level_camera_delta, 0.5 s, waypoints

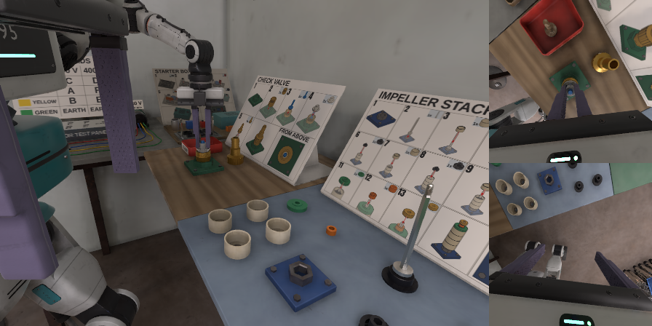R -120 104 181, 0 100 0, 3 0 -100, 128. L -122 249 759, 0 100 0, 100 0 5, 19. Base. Camera 330, 1 38 93, 100 -2 0

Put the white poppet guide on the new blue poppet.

R500500500 L500507500500500500517 B500500500
